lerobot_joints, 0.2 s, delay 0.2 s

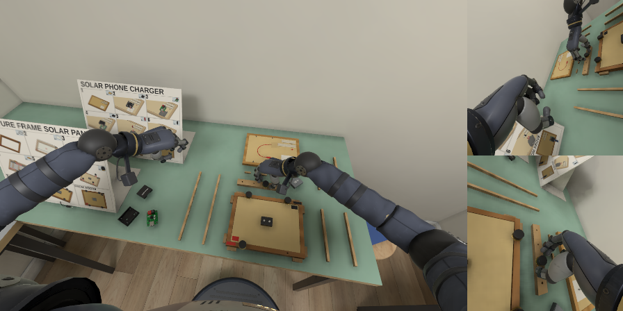R joints 38 33 -60 92 54 -51 -10, 515 -73 30, 0 0 -100, 56 83 0, 33, tips 15 23 124, 23 71 125, 6 71 126, -10 40 66, -21 39 59. L joints 16 64 -27 120 67 -41 -19, 494 231 190, 33 -9 -94, -57 78 -27, 10, tips 18 -29 106, 18 -65 107, 7 -43 74, -10 -40 66, -21 -39 59. Torso joints 793. Base. Camera 125 8 678, 62 6 -79, 10 -99 0
{"right_j1.pos": 37.6, "right_j2.pos": 32.9, "right_j3.pos": -60.1, "right_j4.pos": 92.2, "right_j5.pos": 53.8, "right_j6.pos": -51.1, "right_j7.pos": -9.9, "right_grip.pos": 34, "right_thumb_x.pos": 15.2, "right_thumb_y.pos": 22.9, "right_thumb_z.pos": 124.1, "right_index_x.pos": 23.5, "right_index_y.pos": 70.9, "right_index_z.pos": 125.4, "right_middle_x.pos": 6.2, "right_middle_y.pos": 70.9, "right_middle_z.pos": 125.6, "right_ring_x.pos": -9.6, "right_ring_y.pos": 40.3, "right_ring_z.pos": 65.7, "right_little_x.pos": -21.0, "right_little_y.pos": 38.9, "right_little_z.pos": 59.2, "left_j1.pos": 15.8, "left_j2.pos": 64.0, "left_j3.pos": -26.9, "left_j4.pos": 120.1, "left_j5.pos": 67.4, "left_j6.pos": -40.8, "left_j7.pos": -19.1, "left_grip.pos": 11, "left_thumb_x.pos": 17.6, "left_thumb_y.pos": -28.6, "left_thumb_z.pos": 106.4, "left_index_x.pos": 17.7, "left_index_y.pos": -64.6, "left_index_z.pos": 107.4, "left_middle_x.pos": 6.7, "left_middle_y.pos": -43.1, "left_middle_z.pos": 73.9, "left_ring_x.pos": -9.9, "left_ring_y.pos": -39.9, "left_ring_z.pos": 66.0, "left_little_x.pos": -21.5, "left_little_y.pos": -38.7, "left_little_z.pos": 59.4, "t1.pos": 793.1, "forward.pos": 0.0, "left.pos": 0.0, "turn_left.pos": 0.0}

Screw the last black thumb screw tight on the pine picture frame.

{"right_j1.pos": 37.6, "right_j2.pos": 32.9, "right_j3.pos": -60.1, "right_j4.pos": 92.2, "right_j5.pos": 53.8, "right_j6.pos": -51.1, "right_j7.pos": -9.9, "right_grip.pos": 19, "right_thumb_x.pos": 15.3, "right_thumb_y.pos": 29.6, "right_thumb_z.pos": 124.1, "right_index_x.pos": 23.5, "right_index_y.pos": 62.2, "right_index_z.pos": 125.5, "right_middle_x.pos": 6.1, "right_middle_y.pos": 60.4, "right_middle_z.pos": 125.7, "right_ring_x.pos": -9.7, "right_ring_y.pos": 40.3, "right_ring_z.pos": 65.6, "right_little_x.pos": -21.6, "right_little_y.pos": 38.7, "right_little_z.pos": 58.9, "left_j1.pos": 15.8, "left_j2.pos": 64.0, "left_j3.pos": -26.9, "left_j4.pos": 120.1, "left_j5.pos": 67.4, "left_j6.pos": -40.8, "left_j7.pos": -19.1, "left_grip.pos": 11, "left_thumb_x.pos": 17.6, "left_thumb_y.pos": -27.9, "left_thumb_z.pos": 105.9, "left_index_x.pos": 17.7, "left_index_y.pos": -64.6, "left_index_z.pos": 107.3, "left_middle_x.pos": 6.6, "left_middle_y.pos": -43.9, "left_middle_z.pos": 73.4, "left_ring_x.pos": -9.9, "left_ring_y.pos": -40.4, "left_ring_z.pos": 65.4, "left_little_x.pos": -21.1, "left_little_y.pos": -39.2, "left_little_z.pos": 59.2, "t1.pos": 793.1, "forward.pos": 0.0, "left.pos": 0.0, "turn_left.pos": 0.0}
